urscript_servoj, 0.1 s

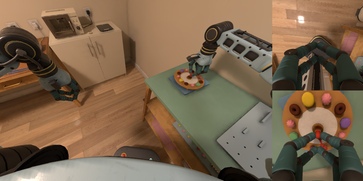R joints 98 42 -93 71 89 -95 12, 579 -302 84, 3 -10 -99, 96 27 0, 7, tips 18 -11 131, 19 13 131, -19 5 130, -19 -5 130. L joints 105 90 -85 134 -75 104 -4, 323 315 122, 0 -1 -100, 64 -77 1, 0, tips 18 5 130, 19 -8 131, -19 -7 130, -19 6 131. Torso joints 563. Base. Camera 127 8 455, 60 6 -80, 11 -99 0
servoj([1.7073, 0.7371, -1.6190, 1.2310, 1.5494, -1.6644, 0.2176]) # right
rq_move(239) # right
set_thumb([0.018, -0.011, 0.131]) # right
set_index([0.019, 0.013, 0.131]) # right
set_middle([-0.019, 0.005, 0.130]) # right
set_ring([-0.019, -0.005, 0.130]) # right
servoj([1.8388, 1.5645, -1.4848, 2.3451, -1.3152, 1.8125, -0.0631]) # left
rq_move(255) # left
set_thumb([0.018, 0.005, 0.130]) # left
set_index([0.019, -0.008, 0.131]) # left
set_middle([-0.019, -0.007, 0.130]) # left
set_ring([-0.019, 0.006, 0.131]) # left
set_torso([0.563])
set_base([0.000, 0.000, 0.0000])

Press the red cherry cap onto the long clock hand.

servoj([1.7011, 0.7368, -1.6195, 1.2299, 1.5477, -1.6583, 0.2172]) # right
rq_move(255) # right
set_thumb([0.018, 0.004, 0.124]) # right
set_index([0.019, -0.012, 0.119]) # right
set_middle([-0.019, -0.014, 0.119]) # right
set_ring([-0.019, 0.014, 0.119]) # right
set_thumb([0.018, 0.004, 0.130]) # left
set_index([0.019, -0.004, 0.129]) # left
set_middle([-0.019, -0.003, 0.128]) # left
set_ring([-0.019, 0.003, 0.129]) # left
set_base([0.000, 0.000, 0.0005])
